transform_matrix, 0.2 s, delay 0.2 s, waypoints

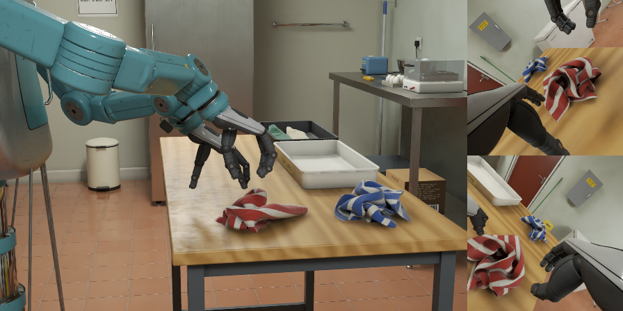R 548 -144 132, 6 0 -100, 100 7 6, 36, tips 15 21 124, 21 72 125, 4 72 125. L 507 42 61, 1 0 -100, -99 14 -1, 96, tips 15 11 123, 21 -105 125, 4 -105 126. Base. Camera 372 -1407 437, 11 97 -21, 99 -12 -1
right matrix: -0.066 0.996 0.063 0.548 0.998 0.066 0.001 -0.144 -0.004 0.063 -0.998 0.132; gripper: 0.036; thumb: 0.015 0.021 0.124; index: 0.021 0.072 0.125; middle: 0.004 0.072 0.125
left matrix: -0.136 -0.991 0.008 0.507 -0.991 0.136 0.003 0.042 -0.005 -0.008 -1.000 0.061; gripper: 0.096; thumb: 0.015 0.011 0.123; index: 0.021 -0.105 0.125; middle: 0.004 -0.105 0.126
base: 0.000 0.000 0.000

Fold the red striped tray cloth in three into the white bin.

right matrix: -0.067 0.996 0.065 0.548 0.998 0.067 -0.002 -0.144 -0.006 0.065 -0.998 0.132
left matrix: -0.140 -0.990 0.008 0.503 -0.990 0.140 0.003 0.034 -0.004 -0.007 -1.000 0.032; thumb: 0.015 0.011 0.124; index: 0.021 -0.104 0.125
